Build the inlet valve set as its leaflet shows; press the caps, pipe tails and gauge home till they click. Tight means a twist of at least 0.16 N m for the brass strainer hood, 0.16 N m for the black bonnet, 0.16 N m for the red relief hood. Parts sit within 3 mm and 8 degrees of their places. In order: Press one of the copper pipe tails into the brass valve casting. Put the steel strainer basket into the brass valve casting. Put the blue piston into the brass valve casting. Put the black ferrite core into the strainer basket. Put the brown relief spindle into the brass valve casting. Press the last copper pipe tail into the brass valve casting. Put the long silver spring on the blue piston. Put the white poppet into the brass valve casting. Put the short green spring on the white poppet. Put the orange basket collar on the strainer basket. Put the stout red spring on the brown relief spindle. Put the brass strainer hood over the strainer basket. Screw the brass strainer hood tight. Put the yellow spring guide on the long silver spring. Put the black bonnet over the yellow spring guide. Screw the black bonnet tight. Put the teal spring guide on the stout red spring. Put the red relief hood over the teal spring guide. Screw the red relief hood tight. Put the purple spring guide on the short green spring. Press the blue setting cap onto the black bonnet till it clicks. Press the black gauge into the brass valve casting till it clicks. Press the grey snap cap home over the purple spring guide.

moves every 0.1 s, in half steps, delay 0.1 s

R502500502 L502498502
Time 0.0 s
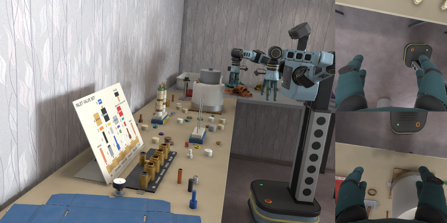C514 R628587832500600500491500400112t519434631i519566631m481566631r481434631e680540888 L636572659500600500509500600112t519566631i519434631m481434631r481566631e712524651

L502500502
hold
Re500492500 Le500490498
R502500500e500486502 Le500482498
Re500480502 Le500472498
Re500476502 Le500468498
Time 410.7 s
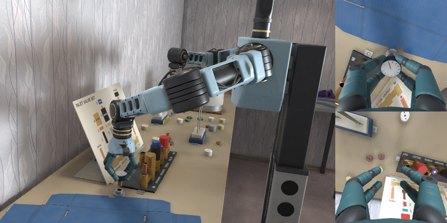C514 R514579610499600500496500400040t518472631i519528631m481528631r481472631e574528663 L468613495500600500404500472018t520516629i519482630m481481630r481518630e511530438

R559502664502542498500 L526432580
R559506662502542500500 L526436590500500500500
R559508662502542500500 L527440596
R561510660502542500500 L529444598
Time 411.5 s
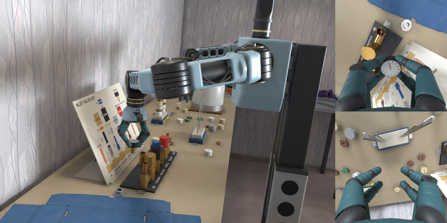C514 R532583661499600499453499412039t518472631i519528631m481528631r481473631e609512663 L476594523500600500404499472018t520516629i519482630m481481630r481518630e501527453

R597546627502540500500e550476480 L529480602
R609562605502538500500e550478478 L529496598
R622578569502536498500e550478476 L528518590502500500500
R628590533502534498500 L526536580
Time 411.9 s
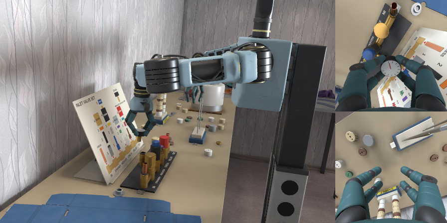C514 R547591681499600499435499424039t518472631i519528631m481528631r481473631e617508659 L480591539500600499404499471018t520516629i519482630m481481630r481518630e496527467

R626596505502532498500 L518546556
R616598491502530500500 L512548534
R592586487502522500500 L506544514
R566570488500516500500 L504538506
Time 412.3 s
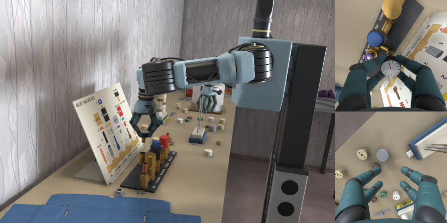C514 R565606683500600500423500437039t518472631i519528631m481528631r481473631e622505657 L483598548500600499404500471018t520516629i519482630m481481630r481518630e495531474

R538552492 L502532502
R520536494 L502526500
R508522496 Lt498466478i501550451m501551451r501450453
hold
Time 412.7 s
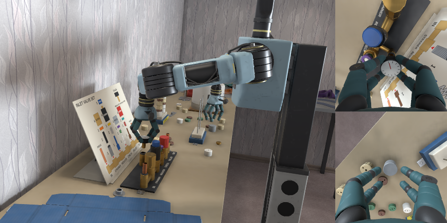C514 R572615682500600500420499441039t518472631i519528631m481528631r481473631e621506657 L483603549500600500404500471018t520516629i519482630m481481630r481518630e496533475

L502502498
hold
hold
hold
hold
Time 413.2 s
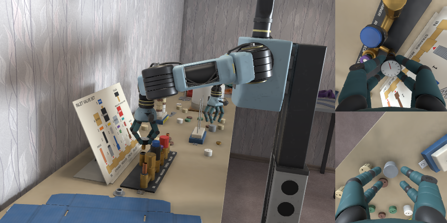C514 R572616682500600500420500441039t518472631i519528631m481528631r481473631e620506657 L483604549500600500404500471018t520516629i519482630m481481630r481518630e496533475

hold
hold
R500498494 L502498494
hold
L500500494
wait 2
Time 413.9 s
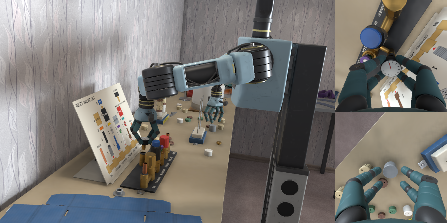C514 R572616681500600500420500440039t518472631i519528631m481528631r481473631e620506657 L483604549499600500404499471018t520516629i519482630m481481630r481518630e496533475

Lt498466479i501550452m501551451r501450453
Li501550451m501551451r501450453
Li501550451m501551451r501450453
R502512498 Li501550452m501551451r501450453
R502530500 Li501550452m501551451r501450453
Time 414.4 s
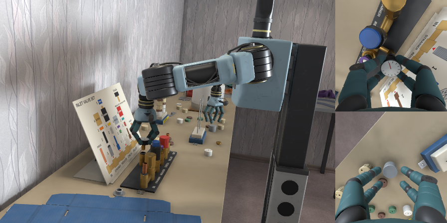C514 R572616681500600500420500441039t518472631i519528631m481528631r481473631e620506658 L483604549500600500404499471018t520516629i519482630m481482630r481518630e496534475

R502540502502500500500 L502498498i501550452m501551451r501450453
R502542502 L502498498i501550452m501551451r501450453
R502534502 Li501550451m501551451r501450453
R502526500 Li501550451m501551451r501450453
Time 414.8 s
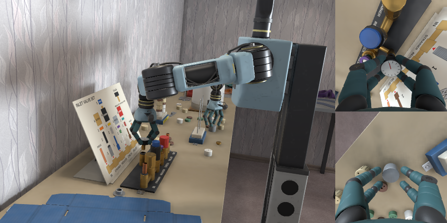C514 R572622682500600500420500441039t518472631i519528631m481528631r481473631e617509660 L483604549500600500404500471018t520516629i519482630m481482630r481518630e496533475

R502516500 Li501550451m501551451r502450453
R502508498 Li501550451m501551451r502450453
Li502550451m501551450r502450452
Li502550451m502551450r502450452
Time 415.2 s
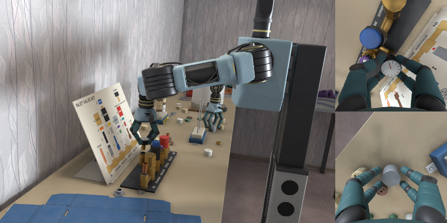C514 R572625682500600500420500441039t518472631i519528631m481528631r481473631e616510660 L483604549499600500404499471018t520516629i519482630m481482630r481518630e496533475

Li502550451m502551450r502450452
Lt497466479i502550451m502551450r502450452
Li502550451m502551450r502450452
Li502550451m502551450r502450452
Lt498466479i502550451m502551451r502450452
Li502550451m502551451r502450452
Li502550451m502551451r502450452
Li502550451m502551450r502450452
Rt500503500i500496500m500496500r500504500 Li502550451m502551450r502450452
Rt500512500i500488500m500487500r500513500 L500500498502498498500i502550451m502551450r502450452
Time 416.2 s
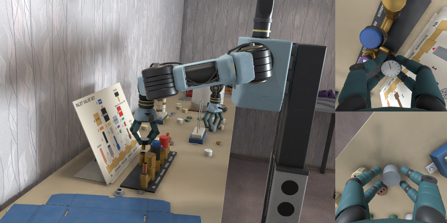C514 R572625682500600500420500441038t518473631i519527631m481527631r481473631e616510660 L483604549500600500404500471018t519516629i519482630m481481630r481518630e496533475

Ri500488500 L500500496506498498500i502550451m502551450r502450452
R500498498t500511500i500488500m500488500r500511500 L500502496i502550451m502551450r502450452
Rt500507497i500487495m500487495r500513495 Li502550451m502551450r502450452
Rt500523488i500463478m500464478r500536478 Li502550451m502551450r502450452
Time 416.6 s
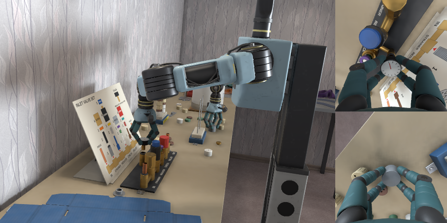C514 R572624682500600500420500441021t518482632i519519632m481518632r481482632e616510660 L483605549500600502405501470018t519516629i519482630m481481630r481518630e496534474

Rt500535475i500450455m500451455r500549455 Li502550451m502551450r502450452
Rt500536474i500450453m500451453r500549453 L500498498i502550451m502551450r502450452
Rt499535475i500451452m500452452r500548453 Li502550451m502551450r502450452
Ri500450451 Li502550451m502551450r502450452
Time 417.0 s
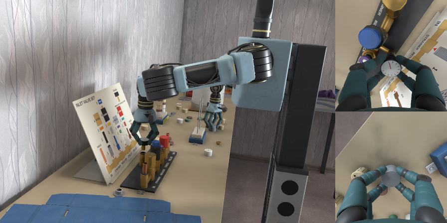C514 R572625682500600500420500441016t521485628i519517630m481514630r481487629e616510660 L483605549500600502405501470018t519516629i519482630m481481630r481518630e496534473

Rt497534476m500453453 Li502550451m502551450r502450452
R494478498500498500500m500453454 Li502550451m502551450r502450452
R484452500500494500500t497533477i500451453m500454456r500546456 Li502550451m502551450r502450452
R458422502500484500500t498530482i500454462m500457465r500542465 Li502550451m502551450r502450452
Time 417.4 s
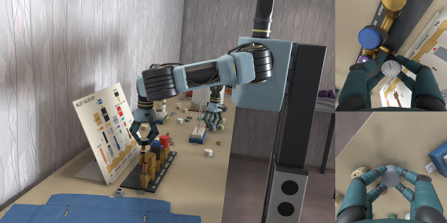C514 R571622682500600500420500440016t520484629i519517630m481514630r481487629e617509660 L483604549500600502405501470018t519516629i519482630m481481630r481518630e496534473

R428400506500472500500t498525486i500459470m501462473r501537473e512494494 Li502550451m502551450r502450452
R402388507500462500500t498528483i500456464m501459467r501541467 Li502550451m502551450r502450452
R386384509500456500500t498532479i500452457m500455460r500544461 Lt498466480i502550451m502551450r502450452
R378384499500452500500t498535476i500450450m500453454r500547454 Li502550451m502551450r502450452
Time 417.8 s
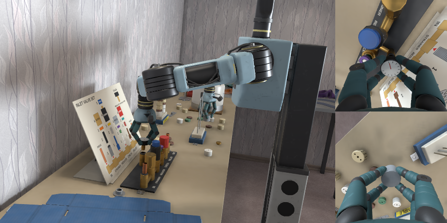C514 R558606684500600500432500427016t520484629i519517630m481514630r481486629e617509659 L483604549500600502405501470018t519516629i519482630m481481630r481518630e496534473

R374386485500450500500 Li502550451m502551450r502450452
R378394455500446500500 Li502550451m502551450r502450452
R386404425500444500500 Li502550451m502551450r502450452
R401422393500440500500 Li502550451m502551450r502450452
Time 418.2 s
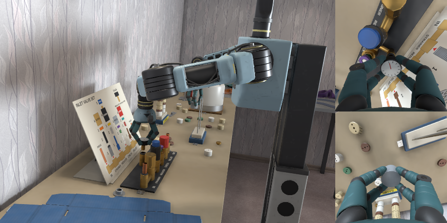C514 R539590679500600500454500411016t520484629i519517630m481514630r481487629e610512662 L483605549500600502405501470018t519517629i519482630m481482630r481518630e496534473

R417438368500438500500 Li502550451m502551450r502450452
R433452350500436500500 Li502550451m502551450r502450452
R445460342500434500500 Li502550451m502551450r502450452
R457464338498434500500 Li502550451m502551450r502450452
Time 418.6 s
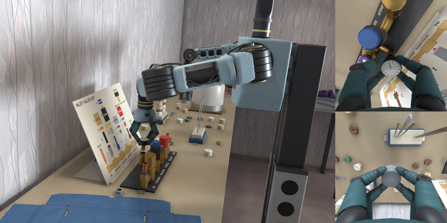C514 R526581658501600501487501401016t520484629i519517630m481514630r481487629e602516665 L483604549500600502405501470018t519517629i519482630m481482630r481518630e496534473

R465468334498434502500 Li502550451m502551450r502450452
R479488334498436502500 Li502550451m502551450r502450452
R491514332498436500500i501451450m501453455r501546455e416536502 Li502550451m502551450r502450452
R499540334498436500500 Li502550451m502551450r502450452
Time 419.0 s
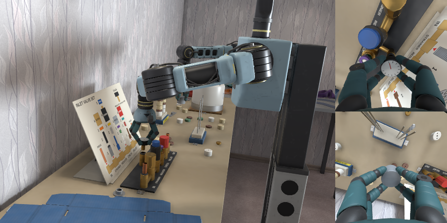C514 R522579633500600501522501402016t520484629i519517630m481514630r481487629e591522666 L483604549500600502405501470018t519517629i519482630m481482630r481518630e496534473

R505558336498438500500 Li502550451m502551450r502450452
R507568340498438500500 Li502550451m502551450r502450452
R509574344498440500500 Li502550451m502551450r502450452
R509576354498444500500i501451449m501453454r501546455 Li502550451m502551450r502450452
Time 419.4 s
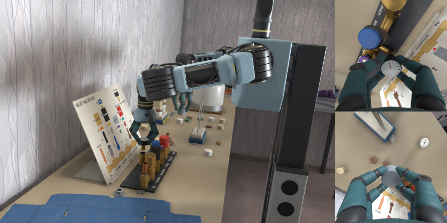C514 R522589608500600501553501415016t520484629i519517630m481514630r481487629e574530663 L483604549500600502405501470018t519517629i519482630m481482630r481518630e496534473

R509578368498450500500i501451449m501453454r501546455 Li502550451m502551450r502450452
R509568400498464500500i501451449m501453454r501546455 Li502550451m502551450r502450452
R508552434498476502500i501451449m501454454r501546455 Li502550451m502551450r502450452
R506532466i501451449m501454454r501546455 Li502550451m502551450r502450452
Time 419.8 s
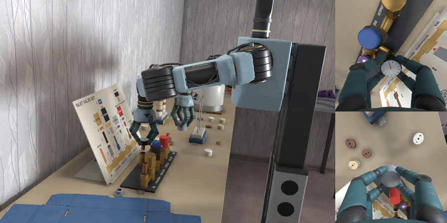C514 R523600591501600500570500429016t520484629i519516630m481514629r481487629e562540656 L483605548500600502405501470018t519517629i519482630m481482630r481518630e496534473

Ri501451449m501454455r501546455 Li502550451m502551450r502450452
Rt497532480i502453455m502456461r502544461 Li502550451m502551450r502450452
R502502498t497527485i502456464m502461470r502539470 Li502550451m502551450r502450452
Rt497525487i502459469m502463474r502536474 Li502550450m502551449r502450451
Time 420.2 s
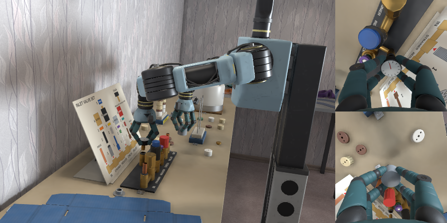C514 R523602589500600500572500431017t520483629i519516630m481514630r481486629e562542655 L483604549500600502405501470018t519517629i519482630m481482630r481518630e496534473

Ri502459469m502463474r502537474 Li502550450m502551449r502450451
Ri502459469m502463474r502537474 Li502550450m502551449r502450451
Ri502459469m502463474r502537474 Li502550451m502551450r502450452
Ri502459469m503463474r503537474 Li502550451m502551450r502450452
Ri502459468m503463473r503537474 Li502550451m502551450r502450452
Ri502459468m503463473r503537474 Li502550451m502551449r502450451
Ri502459468m503463473r503537474 Li502550451m502551449r502450451
Ri502459468m503463474r503537474 Li502550451m502551449r502450451
Ri503459468m503463474r503537474 Li502550451m502551449r502450451
Ri503459468m503463473r503537474 Li502550451m502551449r502450451
Ri503459468m503463473r503537474 Li502550451m502551449r502450451
Ri503459468m503463473r503537474 Li502550451m502551449r502450451
Ri503459468m503463474r503537474 Li502550451m502551449r502450451
Ri503459468m503463474r503537474 Li502550451m502551449r502450451
Ri503459468m503463474r503537474 Li502550450m502551449r502450451
R502500500i503459468m503463474r503537474 Li502550450m502551449r502450451
Ri503459468m503463474r503537474 Li502550451m502551449r502450451
Ri503459468m503463474r503537475 Li502550451m502551449r502450451
R502500498i503459468m503463474r503537475 Li502550451m502551449r502450451
Ri503459468m503463474r503537475 Li502550450m502551449r502450451
Ri503459468m503463474r503537474 Li502550450m502551449r502450451
Ri503459468m503463474r503537474 L502500500i502550451m502551449r502450451
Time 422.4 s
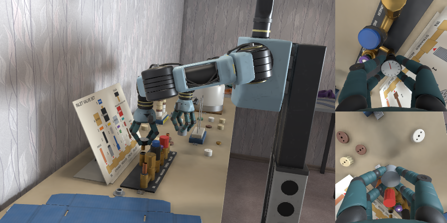C514 R523602589500600500572500431017t519483629i519516630m481514630r481486630e562542655 L483604549500600502405501470018t519517629i519482630m481482630r481518630e496534473

Ri503459468m503463474r503537474 L504504500i502550451m502551449r502450451
Ri503459468m503463474r503537474 L504506500i502550451m502551449r502450451
Ri503459468m503463474r503537474 L504508500i502550450m502551449r502450451
Ri503459468m503463474r503537474 L504510500498500500500i502550451m502551449r502450451
Ri503459468m504463474r504537474 L502510500i503550451m502551449r503450451
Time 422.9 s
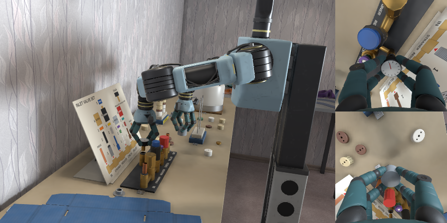C514 R523602589500600500572500431017t519483629i519516630m481514630r481486630e562542655 L483606549501600502405501470018t519517629i519482630m481482630r481518630e496535474

Ri503459468m504463474r504537474 L502508498i503550451m502551449r503450451
Ri503459468m504463474r504537474 L502508498i503550451m502551449r503450451
Ri503459468m504463474r504537474 L502508498i503550451m502551449r503450451
Ri503459468m504463474r504537474 L502510498i503550451m502551449r503450451
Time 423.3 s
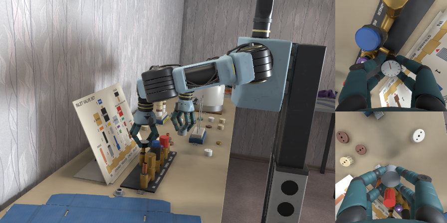C514 R523602589500600500572500431017t519483629i519516630m481514630r481486630e562542655 L483607549501600501405501470018t519517629i519482630m481482630r481518630e496535475

Ri503459468m504463474r504537474 L502512500i503550451m502551449r503450451
Ri503459467m504463474r504537474 L502514500i503550451m502551449r503450451
Ri503459467m504463474r504537474 L502514500i503550451m502551449r503450451
Ri503459467m504463474r504537474 L502514498i503550451m502551449r503450451
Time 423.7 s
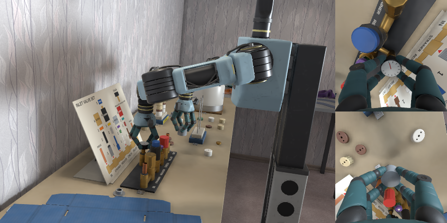C514 R523602589500600500572500431017t519483629i519516630m481514630r481486630e562542655 L483609549501600501405501470018t519517629i519482630m481482630r481518630e497536475

Ri503459468m504463474r504537474 L502514498i503550451m502551449r503450451
Ri504459468m504463474r504537474 L502510498i503550451m503551449r503450451
Ri504459468m504463474r504537474 L502508498i503550451m503551449r503450451
Ri504459468m504463474r504537474 Li503550451m503551449r503450451
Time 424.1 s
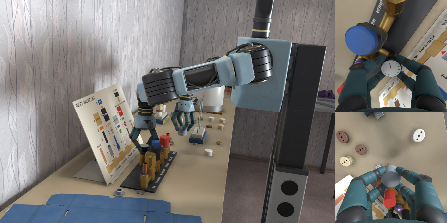C514 R523602589500600500572500431017t519483629i519516630m481514630r481486630e562542655 L483611549501600501405501470018t519517629i519482630m481482630r481518630e497537475

Ri504459468m504463474r504537474 Li503550451m503551449r503450451
Ri504459468m504463474r504537474 Li503550451m503551449r503450451
Ri504459467m504463474r504537474 Li503550451m503551449r503450451
Ri504459467m504463474r504537474 Li503550451m503551449r503450451
Ri504459467m504463474r504537474 Li503550451m503551449r503450451
Ri504459467m504463474r504537474 L502500500i503550451m503551449r503450451
Ri504459467m504463474r504537474 L502506500i503550450m503551448r503450450
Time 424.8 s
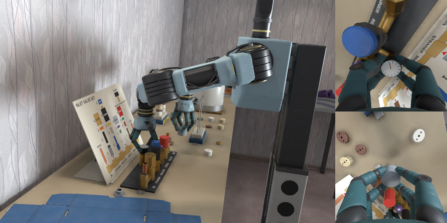C514 R523602589500600500572500431017t519483629i519516630m481514630r481486630e562542655 L483612549501600501405501470018t519517629i519482630m481482630r481518630e497537475

Ri504459467m504463474r504537474 L502512500i503550450m503551448r503450450
Ri504459467m504463474r504537474 L502516498i503550450m503550448r503450450
Ri504459467m504463474r504537474 L502520498t498466480i503550451m503550449r503450451
Ri504459467m505463474r505537474 L502522498i503550451m503550449r503450451
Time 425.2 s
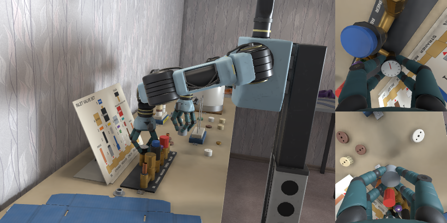C514 R523602589499600500572500431017t519483629i519516630m481514630r481486630e562542655 L483612549500600502405501470018t519517629i519482630m481482630r481518630e497538476

Ri504459467m505463474r505537474 L502526498t499464474i500550453m500550453r500450453
Ri504459467m505463474r505537474
Ri504459467m505463474r505537474 L502526498
Ri504459467m505463474r505537474 L502526500
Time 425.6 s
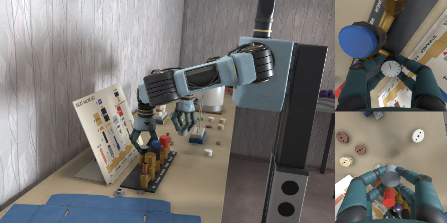C514 R523602589499600500572500431017t519483629i519516630m481514630r481486630e562542655 L483613549500600502405501470018t520516628i519482630m481482630r481518630e497538476

Ri504459467m505463474r505537474
Ri504459467m505463474r505537474
Ri504459467m505463474r505537474
Ri504459467m505463474r505537474
Ri504459467m505463474r505537474
Ri504459467m505463474r505537474
Rt497526487i504459467m505463474r505537474
Ri504459467m505463474r505537474 L502524500
Ri504459467m505463474r505537474 L502516500
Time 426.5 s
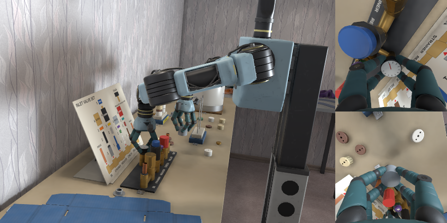C514 R523602589499600500572500431017t519483629i519516630m481514630r481486630e562542655 L483613549500600502405501470018t520516628i519482630m481482630r481518630e497538476

Ri505459467m505463474r505537474 L502508500
Ri505459467m505463474r505537474 L502500500
Ri505459467m505463474r505537474 L502494500
Ri505459467m505463474r505537474
